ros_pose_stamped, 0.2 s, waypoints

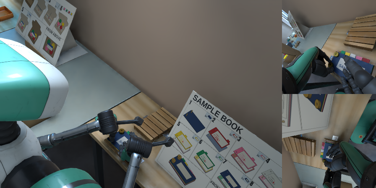R 478 55 63, 48 84 -27, -13 -24 -96, 16, tips 15 31 125, 21 63 125, 4 62 125, -12 63 121, -28 65 110. L 446 130 38, 2 1 -100, -58 -81 -2, 7, tips 14 -31 125, 16 -63 126, 6 -43 74, -10 -40 65, -21 -39 59. Base. Camera -55 -510 1000, 52 52 -68, 73 -68 4
right_pose: {position: {x: 0.4780, y: 0.0547, z: 0.0634}, orientation: {x: -0.771, y: 0.201, z: -0.157, w: 0.584}}
right_gripper: {position: 0.0163}
right_thumb: {thumb_x: 0.0151, thumb_y: 0.0312, thumb_z: 0.1246}
right_index: {index_x: 0.0207, index_y: 0.0628, index_z: 0.1252}
right_middle: {middle_x: 0.0036, middle_y: 0.0622, middle_z: 0.1248}
right_ring: {ring_x: -0.0121, ring_y: 0.0633, ring_z: 0.1214}
right_little: {little_x: -0.0278, little_y: 0.0649, little_z: 0.1097}
left_pose: {position: {x: 0.4460, y: 0.1300, z: 0.0381}, orientation: {x: -0.952, y: 0.307, z: -0.006, w: 0.007}}
left_gripper: {position: 0.0067}
left_thumb: {thumb_x: 0.0140, thumb_y: -0.0313, thumb_z: 0.1245}
left_index: {index_x: 0.0156, index_y: -0.0625, index_z: 0.1260}
left_middle: {middle_x: 0.0063, middle_y: -0.0435, middle_z: 0.0738}
left_ring: {ring_x: -0.0102, ring_y: -0.0405, ring_z: 0.0651}
left_little: {little_x: -0.0214, little_y: -0.0390, little_z: 0.0588}
base: {forward: 0.0000, left: 0.0000, turn_left: 0.000}

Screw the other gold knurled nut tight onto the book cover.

right_pose: {position: {x: 0.4777, y: 0.0555, z: 0.0614}, orientation: {x: -0.769, y: 0.201, z: -0.157, w: 0.586}}
right_gripper: {position: 0.0184}
right_thumb: {thumb_x: 0.0151, thumb_y: 0.0313, thumb_z: 0.1246}
right_index: {index_x: 0.0207, index_y: 0.0629, index_z: 0.1252}
right_middle: {middle_x: 0.0032, middle_y: 0.0657, middle_z: 0.1254}
right_ring: {ring_x: -0.0121, ring_y: 0.0628, ring_z: 0.1214}
right_little: {little_x: -0.0277, little_y: 0.0650, little_z: 0.1096}
left_pose: {position: {x: 0.4461, y: 0.1313, z: 0.0378}, orientation: {x: -0.888, y: 0.460, z: -0.007, w: 0.006}}
left_gripper: {position: 0.0000}
left_thumb: {thumb_x: 0.0167, thumb_y: -0.0429, thumb_z: 0.1207}
left_index: {index_x: 0.0174, index_y: -0.0492, index_z: 0.1211}
left_middle: {middle_x: 0.0063, middle_y: -0.0434, middle_z: 0.0713}
left_ring: {ring_x: -0.0102, ring_y: -0.0405, ring_z: 0.0621}
left_little: {little_x: -0.0204, little_y: -0.0400, little_z: 0.0558}
base: {forward: 0.0000, left: 0.0001, turn_left: 0.000}
